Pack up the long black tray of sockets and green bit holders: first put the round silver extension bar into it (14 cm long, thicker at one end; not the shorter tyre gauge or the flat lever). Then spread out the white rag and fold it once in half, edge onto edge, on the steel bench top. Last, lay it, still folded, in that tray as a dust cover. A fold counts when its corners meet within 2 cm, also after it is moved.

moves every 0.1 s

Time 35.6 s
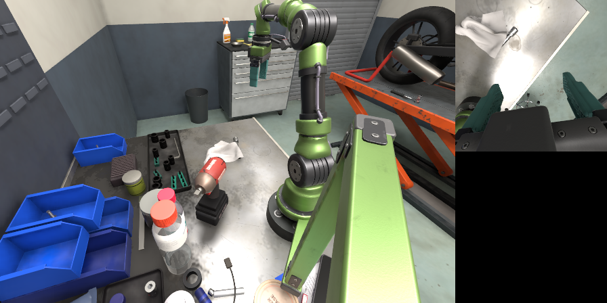C539 R533569448500600500545500589094e548515371

R500500500500500500497
R498505500500503500500
R494513499500508501492
R490521498501512502500
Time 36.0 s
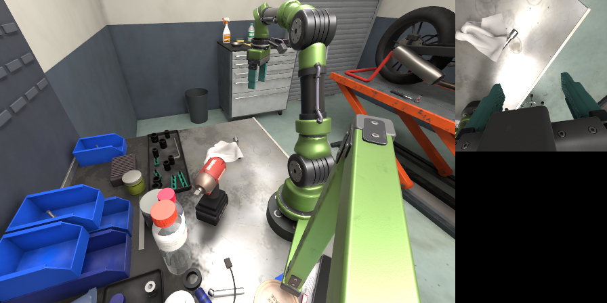C539 R532573447499600500551500586086e548515371

R488526498502516502493
R487529498501517501500
R486529498501517502495
R487529498502518502500
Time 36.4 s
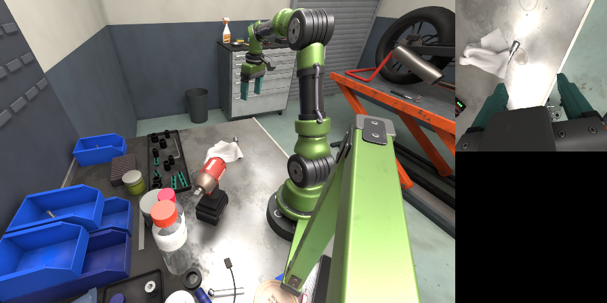C539 R526585447497600503571500570077e546515370

R487529498502518501496
R487529498502518501500
R487529498502518502495
R487529498502517502500
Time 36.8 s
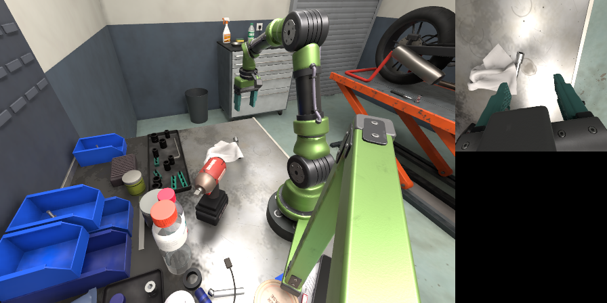C539 R521598446496600507587500549068e544516371

R487529498502517501495
R487529498502518501500
R488529498502518501497
R488526498502516501500
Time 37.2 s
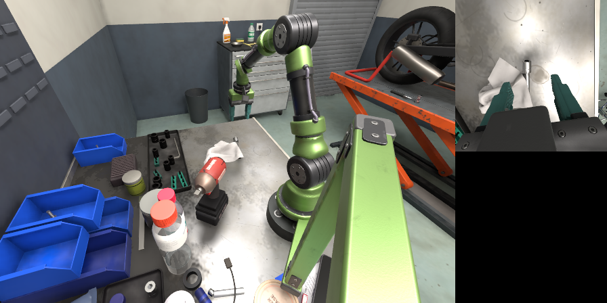C539 R515610445497599510597500525060e540518373

R490523498502513500500
R494515499501509500500
R497506500
R499501500
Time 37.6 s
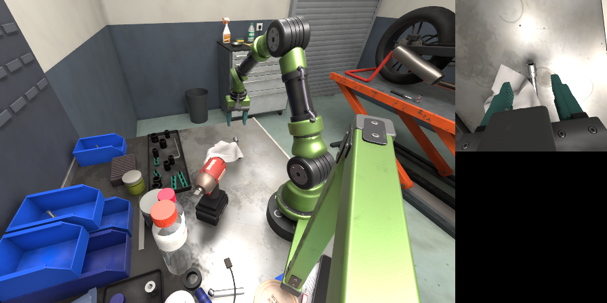C539 R513616445498599512599500515060e537519375

hold
R500500500500500500493
R500504501500501500500
R500512501500501500481
R500522501500502500500
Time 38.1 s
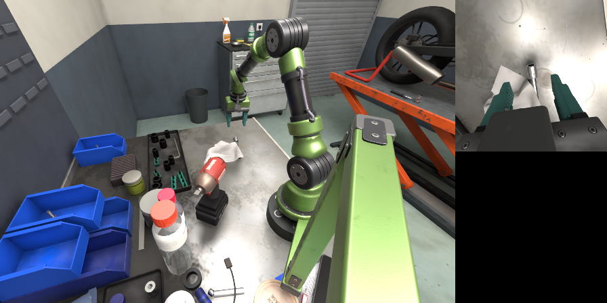C539 R513618445498599512599500514059e536520376

R500531502500503500478
R500531502
R500526502500501500500
R500521501501501500500
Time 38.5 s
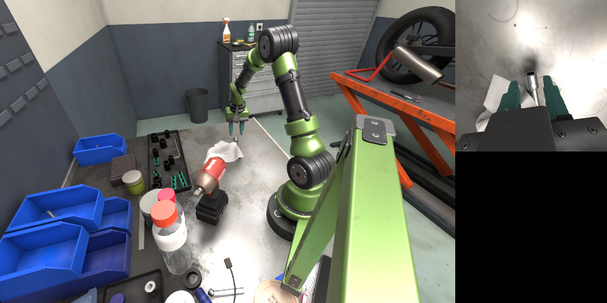C539 R513630446499599512599500511037e533524381

R500520500
R500518500
R500517500
R500511500
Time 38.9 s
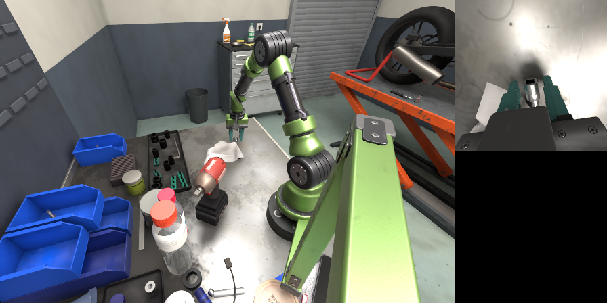C539 R513638446499599512599500510037e531528385

R500505500
hold
R500500500500500500463
hold
hold
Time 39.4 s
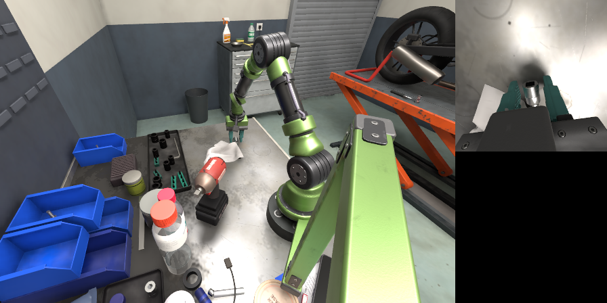C539 R513639446499599513599500510037e530528385

hold
hold
hold
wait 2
R499499509
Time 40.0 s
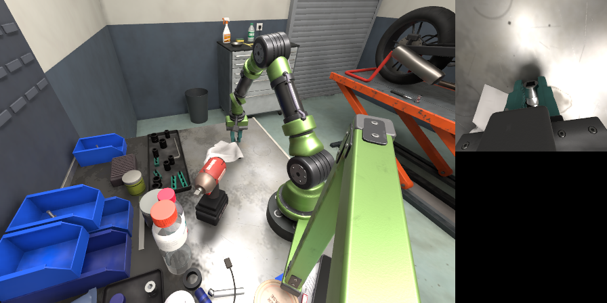C539 R513639446499599512599500510022e530528385

R498499519
R498499527
R497498531
R497498532
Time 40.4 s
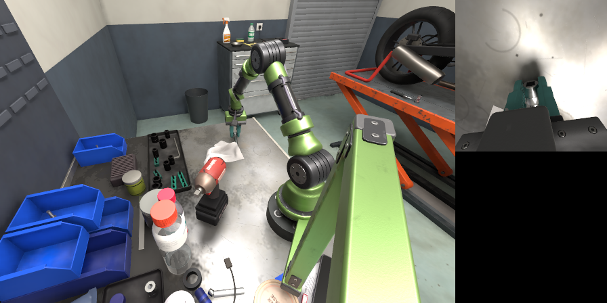C539 R511639458499599512599500510022e530533391

R496497532
R496491530
R494483524
R492472512
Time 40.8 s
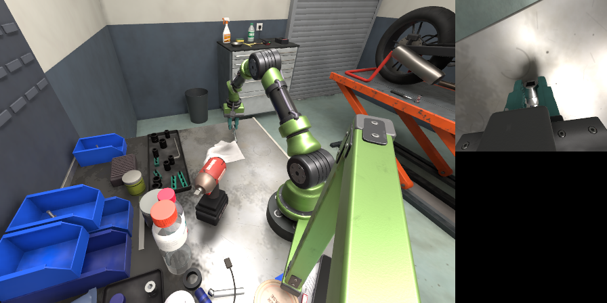C539 R509634469499599512599500510022e529539396

R489464501
R480463491499498500500
R472470484498496500500
R463483478498493500500
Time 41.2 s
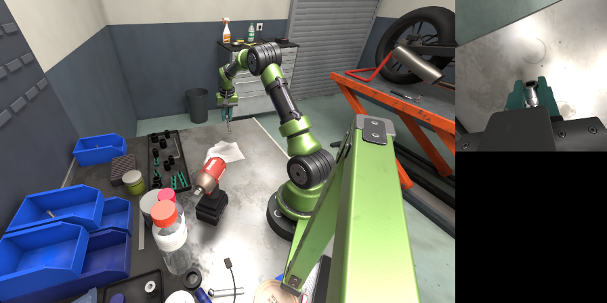C539 R500620465498599511599500514022e528535391

R457494474498491500500
R453499472497491499500
R453500473497491499500
R453501473497491500500
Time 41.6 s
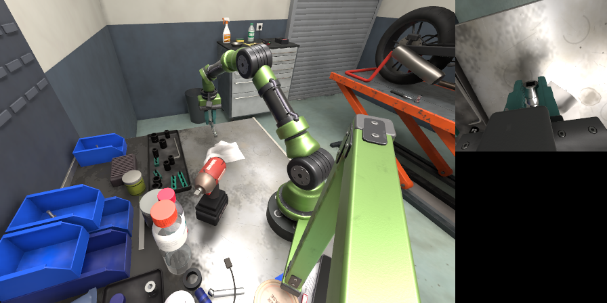C539 R483620454498600508597500526022e520535387

R454501473497491500500
R454501473498490499500
R453501472498490499500
R453500472497491499500
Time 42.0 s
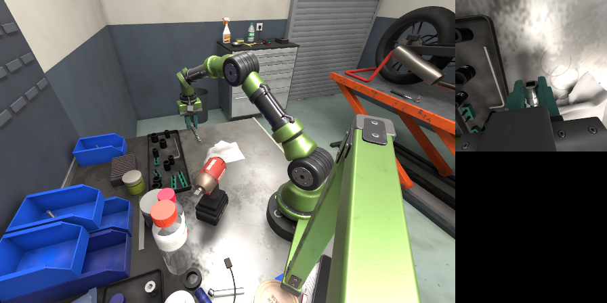C539 R460620441499600504591500541022e512539384

R454500473497491499500
R455501474498491499500
R458501475498491500500
R467500480498493500500
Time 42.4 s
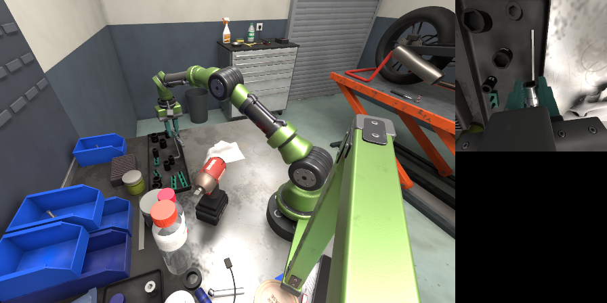C539 R442620430499600501585500553022e502548381

R477500486499495500500
R488500493
hold
hold
hold
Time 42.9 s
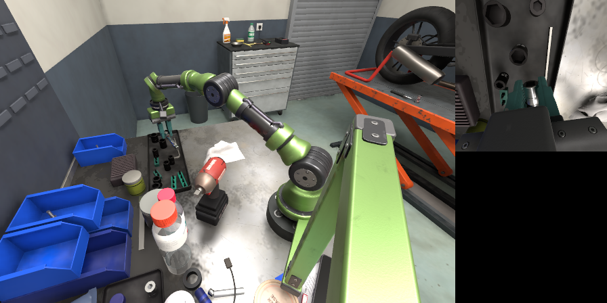C539 R437621427499600500583500555022e499552380

hold
R500509501
R500519501
R501525500499500499500
R501523500
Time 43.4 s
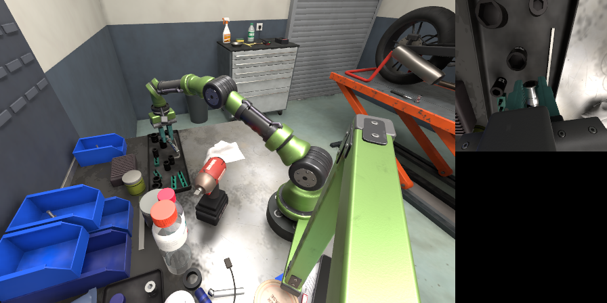C539 R437627427500600500583500555022e498554381

R501521500
R500519500
R500517500
R500515500
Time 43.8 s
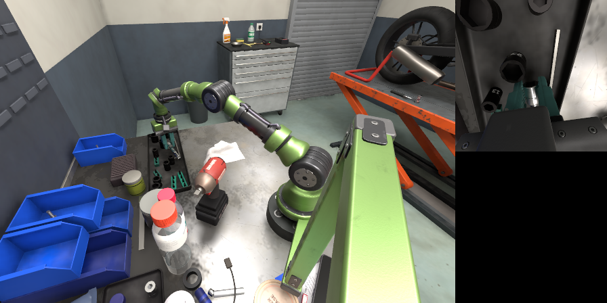C539 R437636428500600500583500555022e497557382

R500508500
R500502500
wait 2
R500500500500500500510
R500500500500500500507
hold
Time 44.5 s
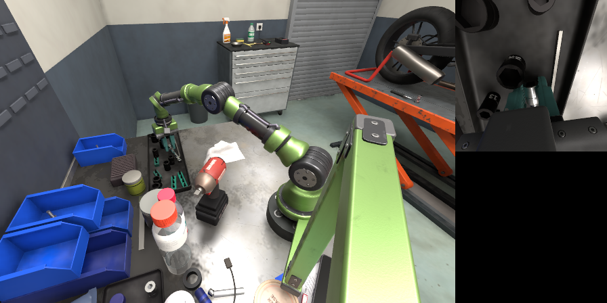C539 R437638428500600500583500555022e497558383

hold
hold
hold
R501496500
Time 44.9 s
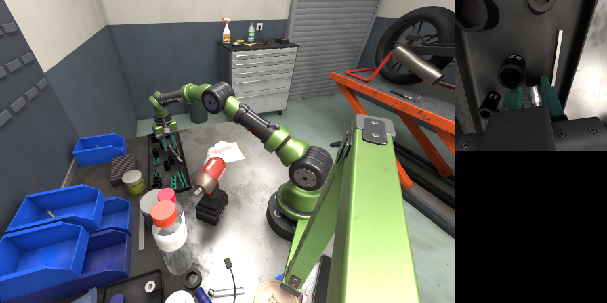C539 R437638428500600500583500555029e497558383

R500487500
R500476500
R500466500
R507463497500501500506
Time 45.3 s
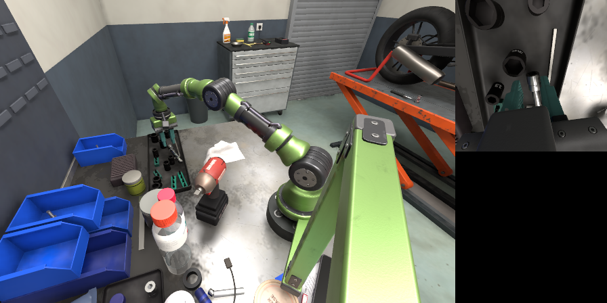C539 R438629428500600500583500555029e498554382

R517464493500503500500
R529472489500505500517
R539481486500507500500
R545488484500508499513
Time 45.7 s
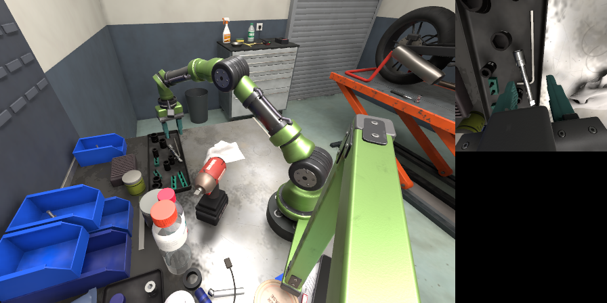C539 R449617423499600500587500549046e507537376

R547489482500508499500e534462484
R547489482500508500511e535466483
R547489482499508500500
R547490482499508499510
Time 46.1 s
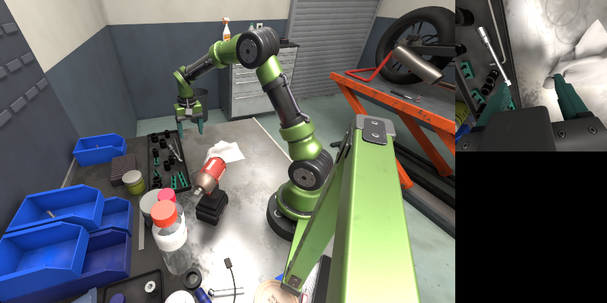C539 R469612416499600500592501539069e522522368

R547490483500508499500
R546490483500507499511
R545490483499507500500
R539491486499507500504
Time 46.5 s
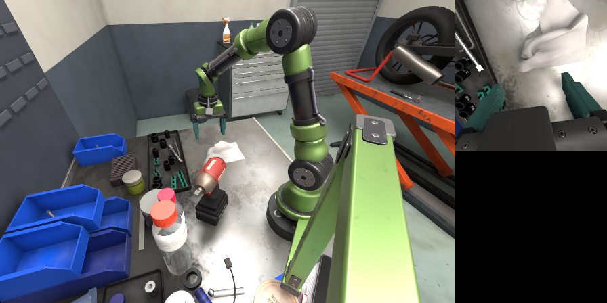C539 R489608409499600500596501528090e536513358

R529493489500505499500
R517496494500503499500
R507498498
hold
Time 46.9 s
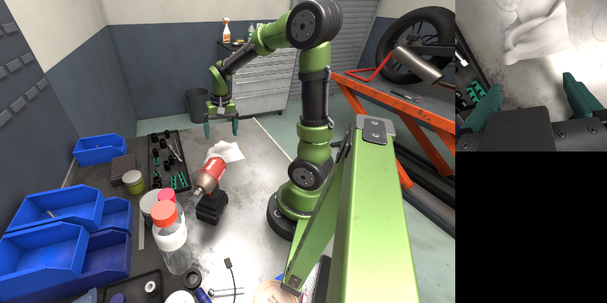C539 R497606406500600500597500523094e542511354

R500500500
hold
R501505501500500500496
R502512502
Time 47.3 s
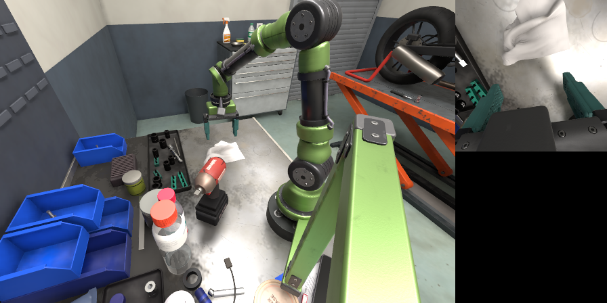C539 R497607406500600500597500523094e542511354

R504523504500499500488
R507535505500498500500
R509542506500498500490
R509544506500498500500
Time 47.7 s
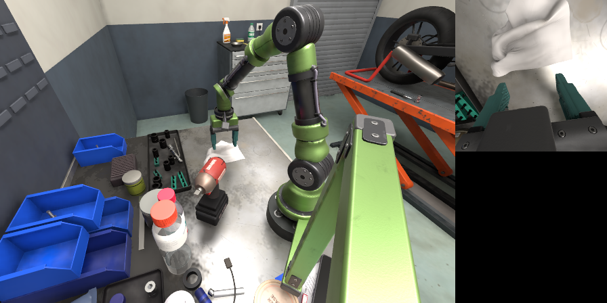C539 R500622408500600500597500526073e537514360

R507539506
R505530504500499500500
R503523502500499500497
R501520501
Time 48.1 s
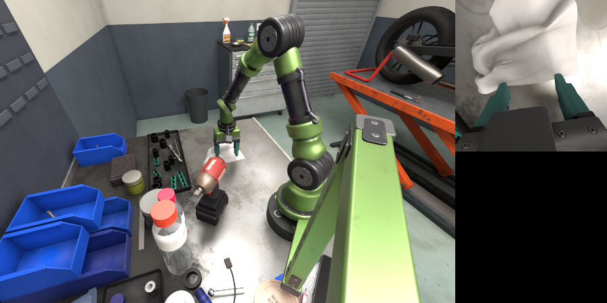C539 R502635410500600500596500527070e531518367

R501518500
R501516500
R500511500
R500505500
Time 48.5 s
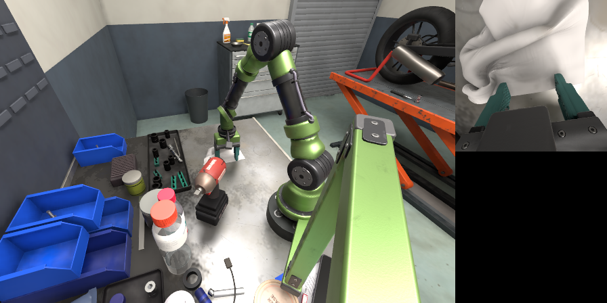C539 R502640410500600500596500527070e528520371

R500502500
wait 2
R501502510
R502502521
R503502533500499500500
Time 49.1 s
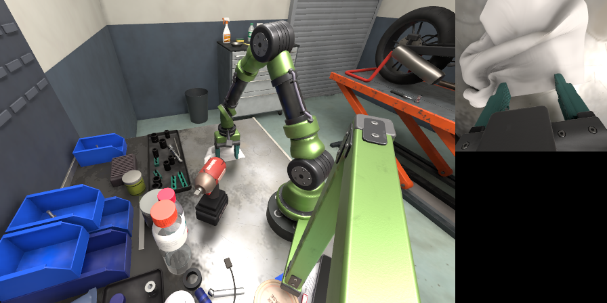C539 R503640414500600500596500527070e528522373

R503502541
R504502545
R504502545501499500500
R505502546
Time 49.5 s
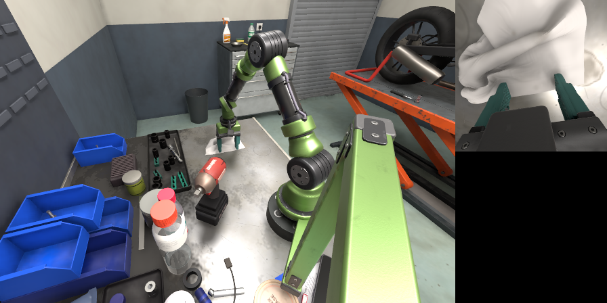C539 R504640432500600500596500528070e527527382

R505502546500499500500
R505502546500499500500
R504502545
R504502545501499500500
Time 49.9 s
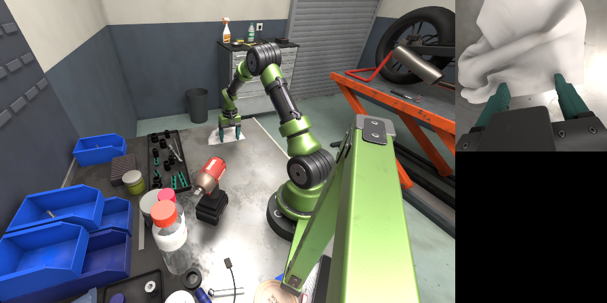C539 R505640451500600500596500529070e527536393

R504502546
R503502546501498500500
R502502546
R499502546502499501500
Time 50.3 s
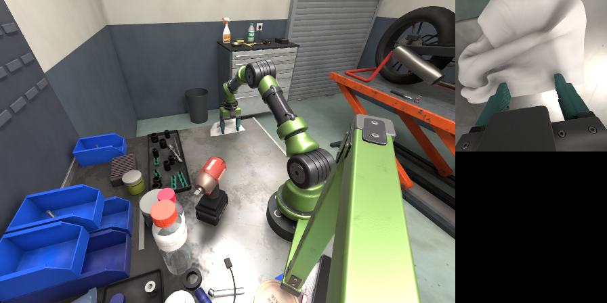C539 R506640470500600500595500531070e528549403

R495502545503500501500
R493502537504500501500
R493502527
R496502515502500501500
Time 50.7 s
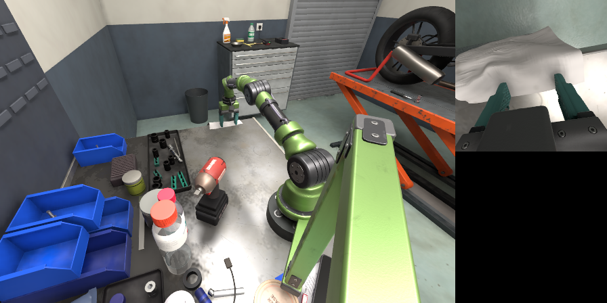C539 R504640485499600504595500532070e528567411

R499502504
R503502493500500500500
R506503483498500499500
R508503475497500499500
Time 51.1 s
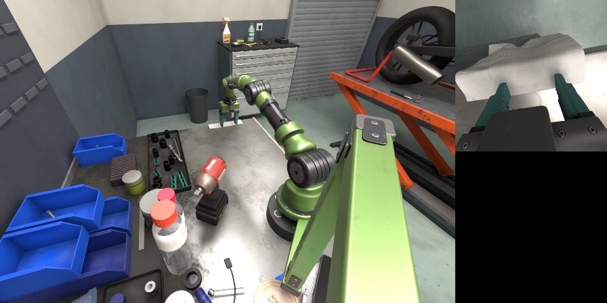C539 R505640484499600504595500532070e528563410

R509503470497500499500
R509503468
R509502468498500499500
R510502468
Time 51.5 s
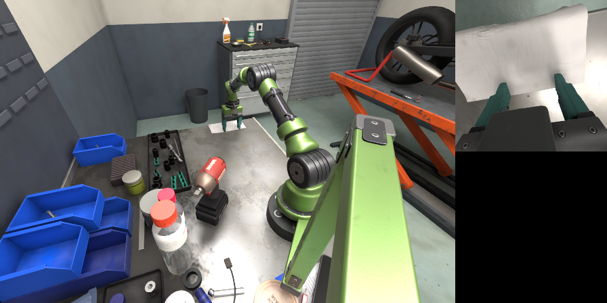C539 R508640471499600501595500531070e529549403

R510502468
R510502468
R510502469
R510502469
